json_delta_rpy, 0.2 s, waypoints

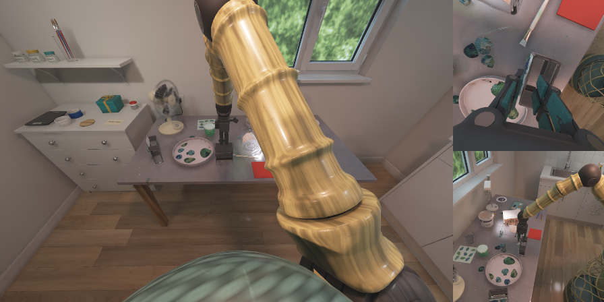R 799 -315 920, 1 1 -100, -94 34 -1, 26. Base. Head -24 42. Camera 127 -35 1489, 68 -30 -67, -41 -91 0

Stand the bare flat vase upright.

{"arm": {"position": {"x": 6.1, "y": -1.8, "z": 26.7}}}
